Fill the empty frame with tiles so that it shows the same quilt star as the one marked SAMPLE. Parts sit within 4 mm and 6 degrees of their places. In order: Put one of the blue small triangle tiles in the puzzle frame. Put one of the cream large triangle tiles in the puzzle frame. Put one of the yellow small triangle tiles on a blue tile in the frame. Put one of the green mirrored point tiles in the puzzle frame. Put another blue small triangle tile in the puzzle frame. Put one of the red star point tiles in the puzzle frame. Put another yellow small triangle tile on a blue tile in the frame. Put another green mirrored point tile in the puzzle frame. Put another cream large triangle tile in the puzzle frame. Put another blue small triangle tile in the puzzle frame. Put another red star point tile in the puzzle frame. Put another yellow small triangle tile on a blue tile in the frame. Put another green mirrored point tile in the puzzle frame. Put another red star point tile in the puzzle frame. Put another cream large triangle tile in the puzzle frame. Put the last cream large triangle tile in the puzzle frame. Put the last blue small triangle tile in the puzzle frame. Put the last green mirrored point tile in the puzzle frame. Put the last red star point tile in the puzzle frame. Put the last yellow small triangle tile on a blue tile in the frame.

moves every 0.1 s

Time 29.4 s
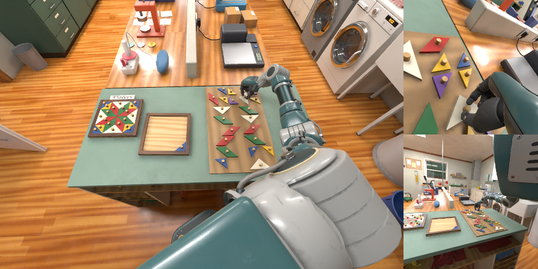C561 R554664404500600500436500576003t515534625i515561626m507543575r490540566l479539559e571608305 E468560

R500499498t500505500i501493500
Rt500502499i500497499
Rt500505498i500495497m500500498r500500499l500500499
Rm500500497r500500497l500500498
R499498498t500508498i501493498m500500497l501500497
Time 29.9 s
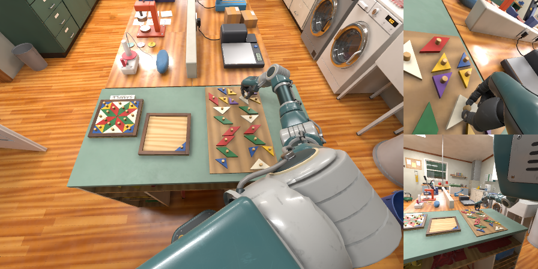C561 R555664404500600500436500576000t515536625i516559625m507543573r490540565l478539559e571608305 E468560

R499492498m500500497r500500497
R499486498
R498481498m500500497r500501498l500501499
R495481496
R490483492
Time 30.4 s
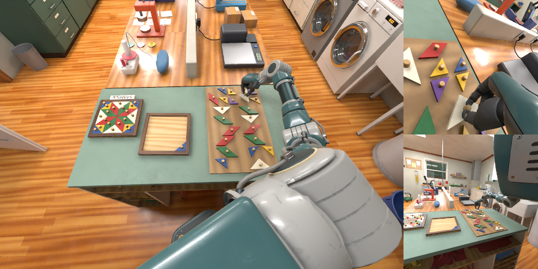C561 R554658403500600500436500576000t515536625i516559626m507544569r490541561l479540556e573607304 E468560

R483488487
R475493481
R467497476500499500500
R460499472
R454500469
